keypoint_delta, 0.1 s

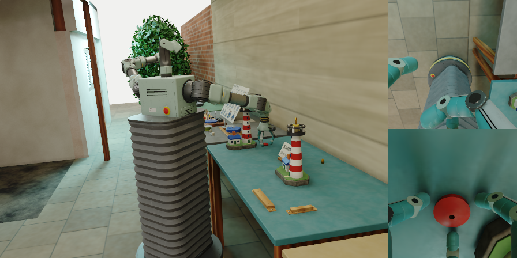R 436 628 2069, 0 100 0, -100 0 4, 63, tips 0 -40 147, 34 20 147, -34 20 146. L -220 256 2384, 0 100 -1, 79 1 61, 77, tips 0 -27 107, 49 -28 147, -49 -28 146. Base. Camera 643, -2 23 97, 100 7 0

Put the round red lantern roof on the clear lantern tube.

R500502499493499502509500501t500505500i496497500m503497500 L501500500496500497503500503t500500497i500500500m500500500 B500500500
